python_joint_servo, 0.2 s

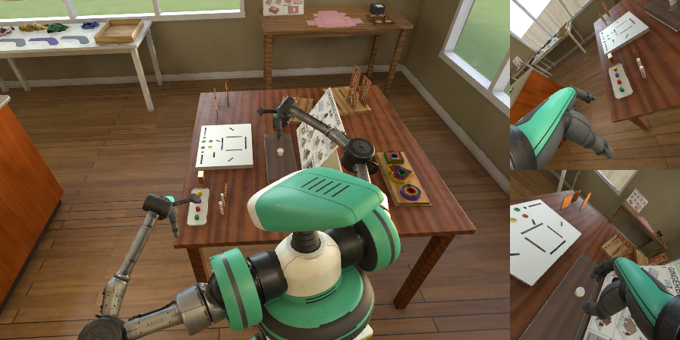R joints 114 31 -89 59 69 -74 47, 738 -238 192, 0 1 -100, 95 -31 0, 47, tips 15 16 124, 24 77 125, 6 78 125, -10 41 66, -22 40 59. L joints 116 96 -78 136 86 -79 37, 421 303 198, 0 0 -100, -100 8 0, 96, tips 16 11 123, 23 -102 125, 6 -105 125, -10 -40 66, -21 -39 60. Torso joints 166. Base. Camera -303 279 1033, 69 -26 -68, -38 -92 -3
right.servo_j([1.990, 0.544, -1.559, 1.022, 1.199, -1.291, 0.827])
right.gripper.move(0.047)
right.move_thumb(0.015, 0.016, 0.124)
right.move_index(0.024, 0.077, 0.125)
right.move_middle(0.006, 0.078, 0.125)
right.move_ring(-0.010, 0.041, 0.066)
right.move_little(-0.022, 0.040, 0.059)
left.servo_j([2.032, 1.673, -1.362, 2.370, 1.493, -1.372, 0.645])
left.gripper.move(0.096)
left.move_thumb(0.016, 0.011, 0.123)
left.move_index(0.023, -0.102, 0.125)
left.move_middle(0.006, -0.105, 0.125)
left.move_ring(-0.010, -0.040, 0.066)
left.move_little(-0.021, -0.039, 0.060)
torso.move(0.166)
base.move(0.000, 0.000, 0.000)

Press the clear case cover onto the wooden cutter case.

right.servo_j([1.907, 0.521, -1.581, 0.941, 1.167, -1.200, 0.839])
right.move_index(0.024, 0.078, 0.126)
right.move_middle(0.006, 0.077, 0.125)
right.move_ring(-0.010, 0.040, 0.066)
right.move_little(-0.021, 0.040, 0.059)
left.servo_j([2.031, 1.674, -1.364, 2.370, 1.492, -1.370, 0.644])
left.move_index(0.024, -0.103, 0.125)
left.move_ring(-0.010, -0.040, 0.065)
left.move_little(-0.021, -0.039, 0.059)
